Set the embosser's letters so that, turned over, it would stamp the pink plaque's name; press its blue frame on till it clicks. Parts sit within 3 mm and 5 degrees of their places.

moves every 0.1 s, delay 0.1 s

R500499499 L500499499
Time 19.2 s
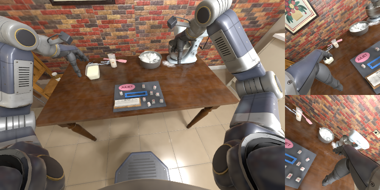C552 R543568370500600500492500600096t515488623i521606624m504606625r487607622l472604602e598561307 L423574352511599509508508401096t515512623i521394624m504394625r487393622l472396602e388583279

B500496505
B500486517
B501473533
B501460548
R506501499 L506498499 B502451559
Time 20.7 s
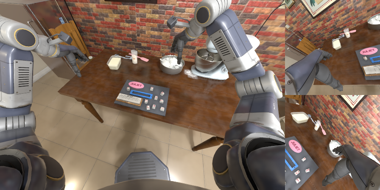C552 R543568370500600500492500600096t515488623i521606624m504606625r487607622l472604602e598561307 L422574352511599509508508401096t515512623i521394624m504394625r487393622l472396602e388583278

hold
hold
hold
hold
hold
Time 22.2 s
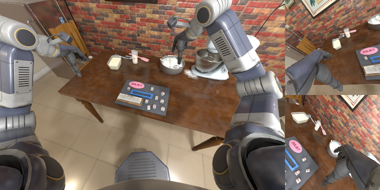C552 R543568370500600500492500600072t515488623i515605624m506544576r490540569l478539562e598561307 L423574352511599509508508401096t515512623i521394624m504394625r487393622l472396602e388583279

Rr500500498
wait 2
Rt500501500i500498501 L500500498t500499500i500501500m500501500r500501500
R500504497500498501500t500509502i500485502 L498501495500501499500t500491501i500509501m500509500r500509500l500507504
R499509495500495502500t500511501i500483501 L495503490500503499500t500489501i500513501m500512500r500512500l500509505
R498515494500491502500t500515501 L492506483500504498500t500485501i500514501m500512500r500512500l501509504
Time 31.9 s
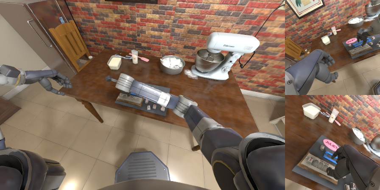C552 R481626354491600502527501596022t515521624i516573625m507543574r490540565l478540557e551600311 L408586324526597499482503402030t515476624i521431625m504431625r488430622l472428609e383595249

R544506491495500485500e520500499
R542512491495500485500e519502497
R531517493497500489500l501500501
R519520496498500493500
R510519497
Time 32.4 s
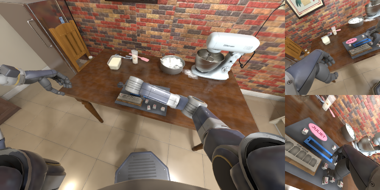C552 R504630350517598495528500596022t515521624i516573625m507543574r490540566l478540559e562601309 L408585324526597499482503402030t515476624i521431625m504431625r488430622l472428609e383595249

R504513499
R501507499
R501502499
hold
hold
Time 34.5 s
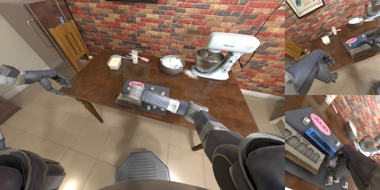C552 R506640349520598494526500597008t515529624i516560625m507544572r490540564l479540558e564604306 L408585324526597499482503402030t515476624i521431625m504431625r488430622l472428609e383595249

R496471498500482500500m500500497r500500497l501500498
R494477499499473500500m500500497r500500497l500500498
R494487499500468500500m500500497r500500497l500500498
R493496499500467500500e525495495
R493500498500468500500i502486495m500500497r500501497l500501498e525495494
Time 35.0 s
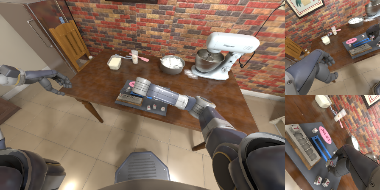C552 R504627349521598502488500599007t515530624i516561625m507544568r490540560l479540555e571599309 L408586324526597499482503402030t515476624i521431625m504431625r488430622l472428609e383595249

R494499499500468501500e524496492
R494500499500467501500m500500497l500501498e523497491
R494499499500467501500e520496493
R494500499500468500500m500501498r499501499l500501499e517494495
R494500499500468500500
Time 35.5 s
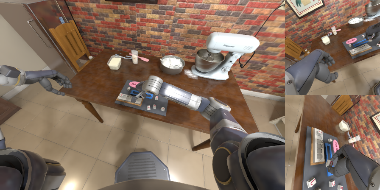C552 R499627349516598514433500574007t515530624i516560625m507544564r490541557l479541552e583597305 L408586324526597499482503402030t515476624i521431625m504431625r488430622l472428609e383595248

R494499499500467501500
R494499500500467501500r500502499l500500499
R494499500500467500500
R494500499500467500500
R494499499500467500500
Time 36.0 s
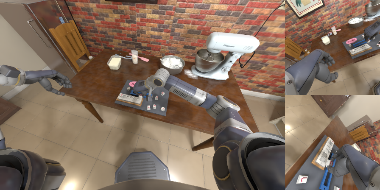C552 R495627350505598520403501523008t515530624i516560625m507545563r490543556l478542551e588593305 L408586324526597499482503402030t515476624i521431625m504431625r488430622l472428609e383595248

R494499499500467500500
R494500499500467501500
R494500500500467501500e480492514
R493499500500467500500
R493499500500467500500
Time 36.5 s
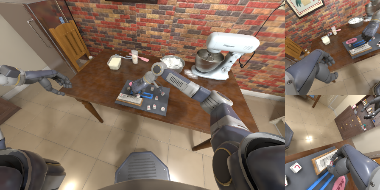C552 R491627350492598519407500462008t515530624i516560625m507545563r490543556l478542551e580589310 L408586324526597499482503402030t515476624i521431625m504431625r488430622l472428609e383595248

R493499500500467500500
R494500500501467500500
R494502500501467500500
R494505501500469500500e459482512
R495511501500474500500
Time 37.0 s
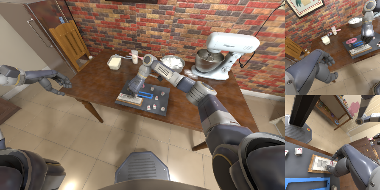C552 R487628350482598511447500415008t515530624i516560625m507545563r490543556l478542551e562583318 L408586323526597499482503402030t515476624i521431625m504431625r488430622l472428609e383595248

R497517500501481500500
R499517499501490500500
R501514499
R502508499
R501502499500500500500
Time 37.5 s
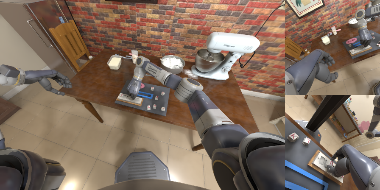C552 R485635350480598506473500404008t515530624i516560625m507545563r490543556l478542551e550581319 L408585323526597499482503402030t515476624i521431625m504431625r488430622l472428609e383595248

hold
hold
R501500499500501499500
R501502499499502499500
R501503499499502499500
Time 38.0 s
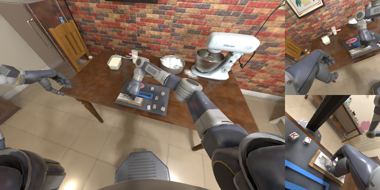C552 R485636350480598505473500404008t515530624i516560625m507545563r490543556l478542551e549581319 L408585323526597499482503402030t515476624i521431625m504431625r488430622l472428609e383595248

R501503498
R501503498
R502504499
hold
hold
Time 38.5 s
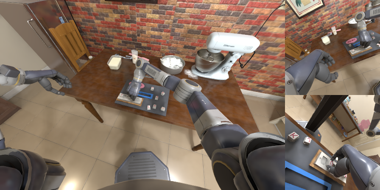C552 R485638350482598505471499404008t515530624i516560625m507545563r490543556l478542551e549582319 L408585323526597499482503402030t515476624i521431625m504431625r488430622l472428609e383595248

hold
Rt501507498i501493498
R501498499t500501500i500499500
Rt500498500i500501500
R501497499t500497500i500503500
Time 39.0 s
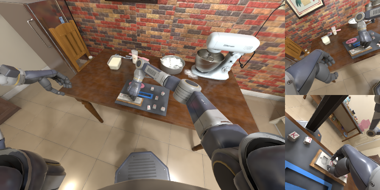C552 R485638350482598505471499404009t515529624i515561626m507545563r490543556l478542551e549582319 L408585323526597499482503402030t515476624i521431625m504431625r488430622l472428609e383595248

R501493499t500496500i500504500
R502488499t500493500i499510500m500500502r500499502l500499501
R505481500500501501500i499510500m500500504r500496504l501498505
R512475502501503501500i500507500m500500506r500499505l500499504
R525475505501506502500m499500506r500499503l501498504e529492501
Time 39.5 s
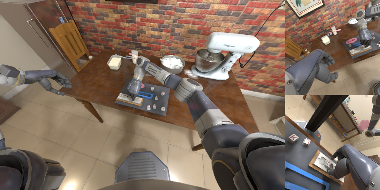C552 R486633350481598505471499404021t515522624i515570626m507545565r490542557l478540552e551580319 L408585323526597499482503402030t515476624i521431625m504431625r488430622l472428609e383595248

R538480509501509502500m499500506r500501504l501499504
R546489512501511502500m500499505l501499504
R548496512501512503500m500500502r500501503l500501503
R547499512501512503500m500500502r500500502l500500502
R547500512501511502500m500500501l500500501e533502488
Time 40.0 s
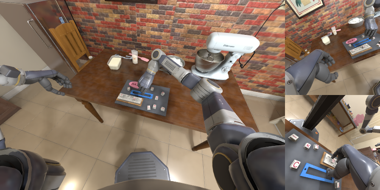C552 R507625357478597511453500412023t515520624i515573626m506544573r490542564l479539559e574581316 L408586323526597499482503402030t515476624i521431625m504431625r488430622l472428609e383595248

R547500512502511502500r500499501e531500488
R547501512502512502500r500499501e528502487
R546507512502512502500e523505486
R542513511502510502500r500499501e517507488
R531519508501507501500e509508491
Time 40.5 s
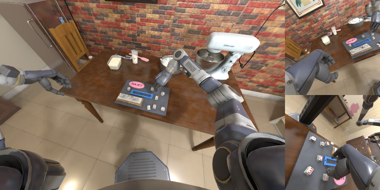C552 R532627365477596519435500424023t515520624i515573626m506544574r490541565l478539559e589584309 L408586324526597499482503402030t515476624i521431625m504431625r488430622l472428609e383595248

R518522504501504500500e503508495
R508519501501502500500
R503513500
R501507499
hold
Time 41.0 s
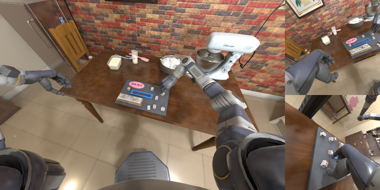C552 R539636367478595522431500428023t515520624i515573626m506544574r490540566l478539559e590587307 L408586324526597499482503402030t515476624i521431625m504431625r488430622l472428609e383595248

hold
hold
R500504499t501505500i500494500
R500508499
R500511499t500504500i500494500
R500511499t500504500i500494499
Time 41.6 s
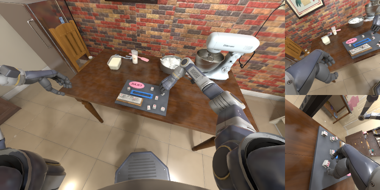C552 R539639367478595522431500428018t515523624i515569626m506544574r490540566l478539559e589588306 L408586324526597499482503402030t515476624i521431625m504431625r488430622l472428609e383595248

R500509499i500494500
R501505499t500504500i500494500
R501502499t500504500i500495500
Rt500504500i501494500
Rt500502500i501496499
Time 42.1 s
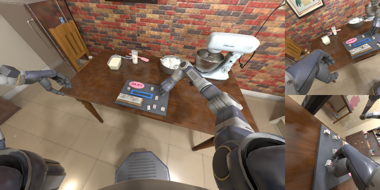C552 R539643367478595522431500428009t515528624i515562626m506544574r490540566l478539559e588589306 L408586324526597499482503402030t515476624i521431625m504431625r488430622l472428609e383595248

Rt500507498i501491497m500500499r500500498l501500499
Rt501513496i502487495m500500497r500500497l501500497
R500499499t501515496i502486495
R500493499t502516496i503486495m500500497r500500497l501500497
R500485499500501500500i502486495m500500497r500500497l501501497
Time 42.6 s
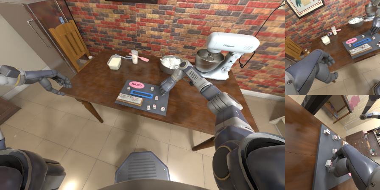C552 R539642367478595521431500428008t515529624i516560625m506544571r490540563l479539557e588589306 L408586324526597499482503402030t515476624i521431625m504431625r488430622l472428609e383595248

R498475498500503500500m500500497
R494468497500506500500t502514496m500500497r500500497l500500498e509490499
R484467496500516500500m500500497l500500498e513495493
R475472495500526500500m500500497r500501497l500500498e514503488
R470484494500531501500e512510486
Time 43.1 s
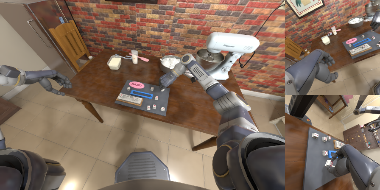C552 R534628366483595525419501441008t516529624i516560625m507544567r491540559l479540553e593587305 L408586323526597499482503402030t515476624i521431625m504431625r488430622l472428609e383595248

R468494494500533501500m500500497l500501499
R467498494500534500500r499501499l500501499
R466499494500534500500
R467500494500534501500
R467500494500533501500t501515495m500501499r500501499l500501499
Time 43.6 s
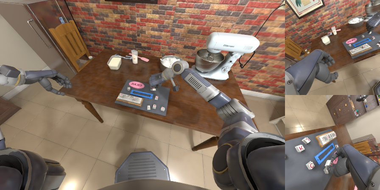C552 R517626364501595531400501499008t516529624i516560625m507544564r490541557l479541552e597591299 L408586324526597499482503402030t515476624i521431625m504431625r488430622l472428609e383595248

R467499495500533501500
R466499495500534500500e476498519
R467499496501534500500e468499522
R467499496501534501500e459500523
R468499496501534501500
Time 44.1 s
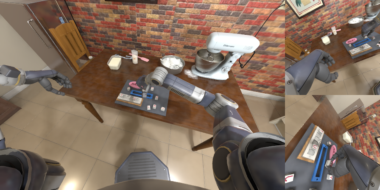C552 R499625361518595525418501557008t515529624i516560625m507545563r490542556l478542551e586591307 L408586324526597499482503402030t515476624i521431625m504431625r488430622l472428609e383595248

R468499497501534500500
R468499497500534500500
R469499496500534500500
R469499496501534500500e436489508
R469500497501534500500e435486502
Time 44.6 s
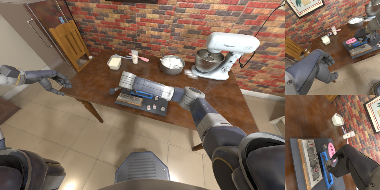C552 R482625359530595509468501595008t515529624i516560625m507545563r490542556l478542551e556590316 L408586324526597499482503402030t515476624i521431625m504431625r488430622l472428609e383595248

R469503497500534500500e433486495
R470507496500532500500
R477515496501524500500
R486522497501516500500
R494521498501508501500
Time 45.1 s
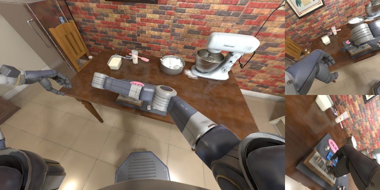C552 R468630356531595493522500598008t515529624i516560625m507545563r490542556l478542551e523584312 L408586324526597499482503402030t515476624i521431625m504431625r488430622l472428609e383595249

R499515499500503501500
R501508500
R501502499
hold
hold
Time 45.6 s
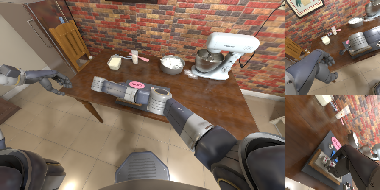C552 R466636356530595491527500596008t515529624i516560625m507545563r490542556l478542551e519586309 L408586324526597499482503402030t515476624i521431625m504431625r488430622l472428609e383595249

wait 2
R501500499501499500500
R501501499
R501502499501500501500
R501503500
R501504499
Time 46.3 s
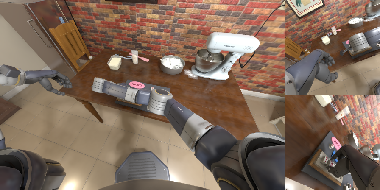C552 R466637356529595493526499596008t515529624i516560625m507545563r490542556l478542551e519587309 L408586324526597499482503402030t515476624i521431625m504431625r488430622l472428609e383595249

R501504499
hold
R501500499
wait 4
R502500499
hold
hold
hold
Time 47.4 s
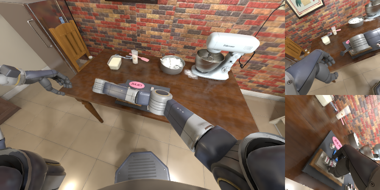C552 R466639356529595493526499596008t515529624i516560625m507545563r490542556l478542551e519587309 L408586324526597499482503402030t515476624i521431625m504431625r488430622l472428609e383595249

Rt501507498i501493498
R501499499t501500500i500499500
R501498499t500499500i500502500
R501497499t500498500i500503500
R501494499t500497500i500504500
R501489500t500492500i500510500m500500502r500499502l500499501
R502483504500499500500i500510500m500498506l501497503
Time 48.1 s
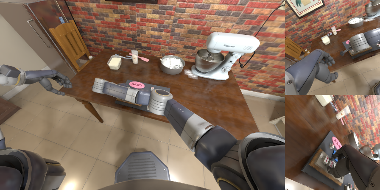C552 R466637356529595493526499596013t515526624i516563626m507545563r490542556l478542551e519587309 L408586324526597499482503402030t515476624i521431625m504431625r488430622l472428609e383595248

R504478510500497500500t500496500m500500506r500499506l500498505
R506480522500493500500m500500506r500499504
R508487533500490500500m499500506l500500502
R509497538500489499500r500500502l501500502
R508505538500489500500r500500502e501491504
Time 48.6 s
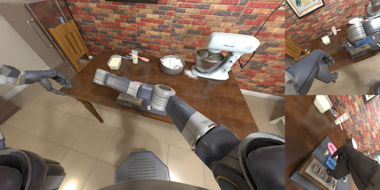C552 R468629366530595495517500599023t515520624i516573626m507544571r490540562l478539556e521582312 L408586324526597499482503402030t515476624i521431625m504431625r488430622l472428609e383595249

R506513528500492500500r500500502
R505517517500495500500m500500501r500500502l500500502
R502517507r500500502
R501512502501499501500r500500502l500500502
hold
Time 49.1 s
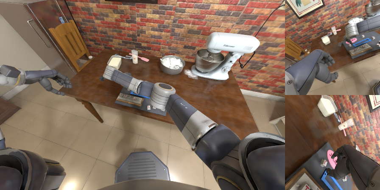C552 R470636380531595498505501600023t515520624i516573626m506544574r490540565l479539559e521581311 L408586323526597499482503402030t515476624i521431625m504431625r488430622l472428609e383595248

R502501499
hold
hold
R501504499t500503500i500495500
R501508499t500504500
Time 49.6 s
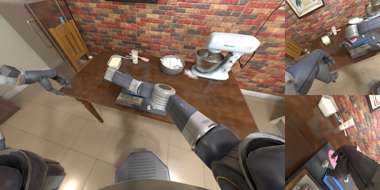C552 R470637380531595499504500600023t515520624i516573626m506544574r490540566l479539559e521582312 L408586323526597499482503402030t515476624i521431625m504431625r488430622l472428609e383595248

R501510499t500504500i500494500
R501510499t499504500i499494499
R501508498i499494500
R501505498t500503500i500495500
R501503499t500503500i500496500
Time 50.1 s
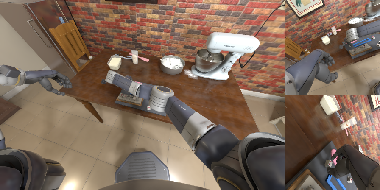C552 R470642380531595499504500600013t515526624i515565626m506544574r490540566l479539559e520584310 L408586324526597499482503402030t515476624i521431625m504431625r488430622l472428609e383595248

Rt500504500i500494500
Rt500504500i500495500
Rt500501500i500498499
Rt501507498i501493497m500500498r500500499l500500499
R502498499t501512496i502488495m500500497r500500497l501500497
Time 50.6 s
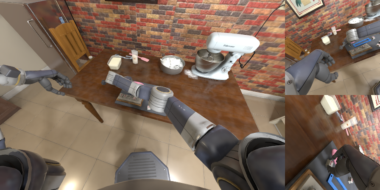C552 R470643380531595499504500600010t515528625i515561626m506544574r490540566l479539559e520584310 L408586324526597499482503402030t515476624i521431625m504431625r488430622l472428609e383595248

R501492499t501514496i502487496
R501484498500499500500t501514496i502487496m500500497r500500497
R501475497500496500500m500500497r500500497l501500498
R502469496500492500500t502514496m500500497l501500498
R503470493500482500500m500500497r500500497l500500498e532499513
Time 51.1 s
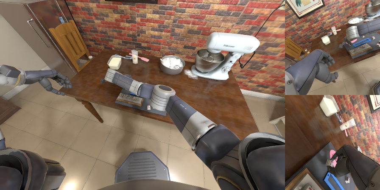C552 R470637379531595500502500600008t515529624i516560625m506544570r490540562l479539556e522583312 L408586324526597499482503402030t515476624i521431625m504431625r488430622l472428609e383595248

R505477488500473500500m500500497r500500497l500500498e544504513
R506487486500468500500
R505495486499467500500m500500497r500501498l500501498
R504500486499467500500
R504500487500467500500
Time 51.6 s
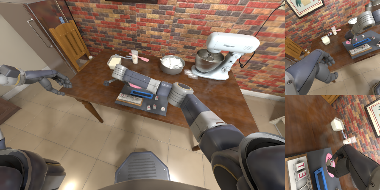C552 R472627375528595514455500589008t515529624i516560625m506545566r491540558l479539553e544586317 L408586324526597499482503402030t515476624i521431625m504431625r488430622l472428609e383595248

R505499487500467500500m500501497r499501498l500501499e534507497
R506499487500467500500e531504497
R506499488500467500500e527503496
R505500488499467500500r500502499l500501499e522502495
R505500488499468500500e517501496
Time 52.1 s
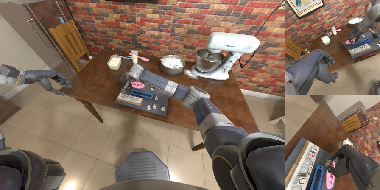C552 R474627368513595529409500541008t515529624i516560625m506546562r490542556l478541551e564590315 L408585324526597499482503402030t515476624i521431625m504431625r488430622l472428609e383595248

R506500488500467500500
R506500489500467500500
R506499489499467500500
R505499488499467500500
R505499488500466500500
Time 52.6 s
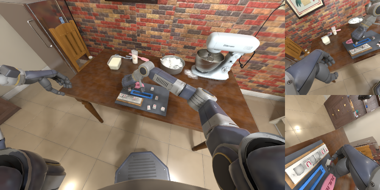C552 R476627363497595531401501487008t515529624i516560625m506546562r490543556l478542551e568591314 L408586324526597499482503402030t515476624i521431625m504431625r488430622l472428609e383595248

R505500489500466500500
R505499489500467500500
R505499489500467500500e482488508
R505500490500467500500e480485508
R505502490500467500500e475485508
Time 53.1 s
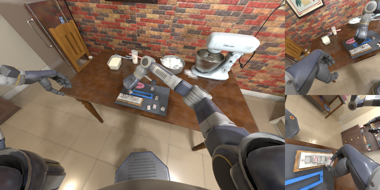C552 R478627356478595521432500427008t515529624i516560625m506546562r490543556l478542551e559586317 L408586324526597499482503402030t515476624i521431625m504431625r488430622l472428609e383595248

R505504490500468500500e473487506
R504511491500474500500e475491504
R503518493500481500500
R502518496500490500500
R502514498
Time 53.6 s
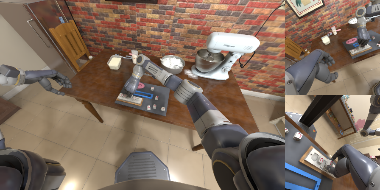C552 R479632352470595509471500404008t515529624i516560625m506546562r490543556l478542551e549583319 L408585323526597499482503402030t515476624i521431625m504431625r488430622l472428609e383595248

R502507499
R501502499501500500500
hold
hold
R501501499499500499500
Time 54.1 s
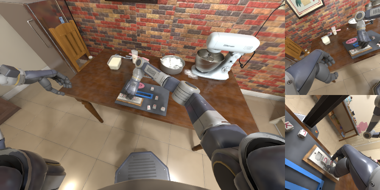C552 R479636352470595508474500404008t515529624i516560625m506546562r490543556l478542551e548584318 L408585323526597499482503402030t515476624i521431625m504431625r488430622l472428609e383595248

R501502499497500499500
R500503499
R501503500
R501504499
R501504499
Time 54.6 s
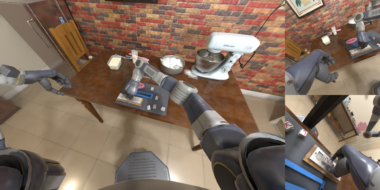C552 R479638352471596506473498404008t515529624i516560625m506546562r490543556l478542551e545584318 L408585323526597499482503402030t515476624i521431625m504431625r488430622l472428609e383595248

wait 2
Rt501510498i501490497
R501499499t500503499i500496499
Rt500499500i500501500
R501498499t500498500i500502500
R501493499t500497500i500503500
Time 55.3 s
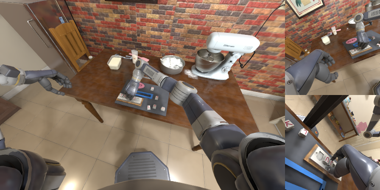C552 R479638352471596506473498404011t515528624i515562626m506546562r490543556l478542551e545584318 L408585324526597499482503402030t515476624i521431625m504431625r488430622l472428609e383595248

R502487498500501500500t500496500i499504500
R505478497500503499500t500491500i499511500m500499505r500498504l500498504
R509472496499507498500t501495501m500498507r500499504l500499503
R519474493498516495500m500497506r500498507l501498506e533500500
R528480489496524492500m500499505r500500504l501500503e545506495
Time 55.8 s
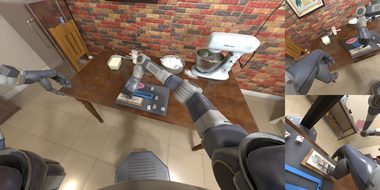C552 R482629351475596507465498406023t515520624i515572626m506544568r490542559l478540554e550583319 L408585323526597499482503402030t515476624i521431625m504431625r488430622l472428609e383595248

R533489487495528491500m500500505r500500504l500500503e546511490
R533496487493529491500r500500502l500500502e542513486
R532499488492529492500r500500502e538512484
R532500489492529493500t499500500e536512482
R533500489491529494500m500500501r500499501l500500501e534512480
